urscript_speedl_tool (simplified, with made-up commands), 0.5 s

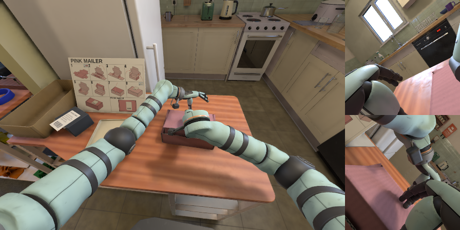R 57 443 362, 1 98 19, 4 -19 98, 69, tips 13 -9 103, 18 74 106, 4 69 106. L 123 450 489, 46 89 -3, -84 42 -35, 81, tips 13 10 103, 18 -89 104, 3 -89 105. Base. Head 9 38. Camera 1347, -2 73 69, 100 2 0

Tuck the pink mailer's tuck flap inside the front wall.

right: speedl(in_tool([0.000, -0.001, 0.001, 0.02, 0.00, 0.00]), a=5)
right: rq_move(104)
right: set_thumb([0.000, 0.000, 0.000])
right: set_index([0.000, 0.000, 0.000])
right: set_middle([0.000, 0.012, 0.006])
left: speedl(in_tool([0.000, 0.000, 0.000, 0.00, 0.00, 0.00]), a=5)
left: rq_move(0)
left: set_thumb([0.000, 0.000, 0.000])
left: set_index([0.000, 0.000, 0.000])
left: set_middle([0.000, 0.000, 0.000])
set_base([0.000, 0.000, 0.000])
set_head([0.00, 0.00])
